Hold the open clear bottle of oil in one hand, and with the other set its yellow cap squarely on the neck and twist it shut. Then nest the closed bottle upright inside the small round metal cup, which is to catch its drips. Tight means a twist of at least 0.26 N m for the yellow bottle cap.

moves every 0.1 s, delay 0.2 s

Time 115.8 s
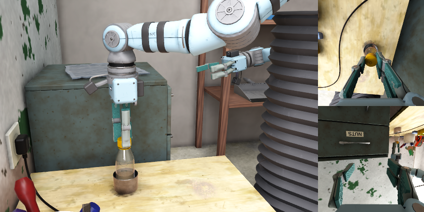C517 R542547510411516458542497409085e634517495 L480570414500600500469500595027e535504392

L500501500500500500505
hold
hold
hold
hold
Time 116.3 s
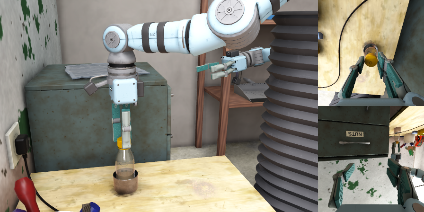C517 R542547510411516458542497409085e634517495 L480571414500600500469500595033e535504392

L500500500500500500504
L500501500
L500501501500500500509
hold
L500500500
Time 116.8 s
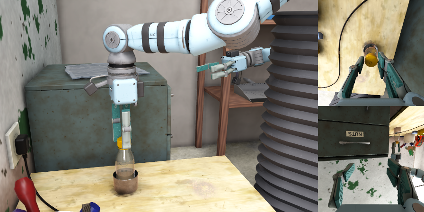C517 R542547510411516458542497409085e634517495 L480571414500600500469500595039e535504392

hold
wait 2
L500493500500500500503
L500485500500500500511
L501478500
L501472499500500499508
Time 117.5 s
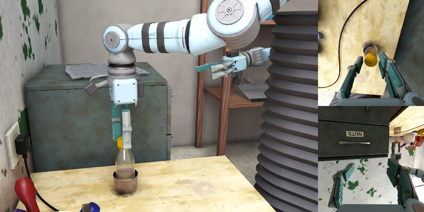C517 R542547510411516458542497409085e634517495 L480569414500600500469500595048e535504391

L500469499
L500471500500500499509
L500478500
L500484500
L500491500
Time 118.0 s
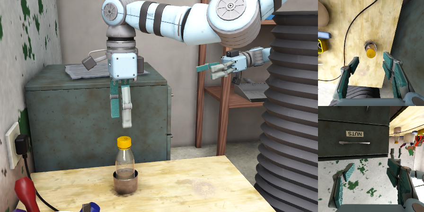C517 R542547510411516458542497409085e634517495 L480554414500600500469500595070e534502387

hold
hold
hold
hold
hold
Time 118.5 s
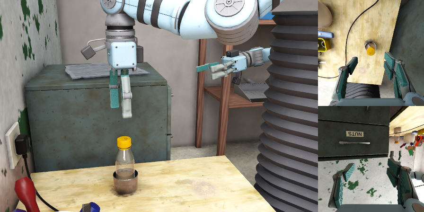C517 R542547510411516458542497409085e634517495 L480551414500600500469500595070e533501387

hold
hold
hold
hold
hold
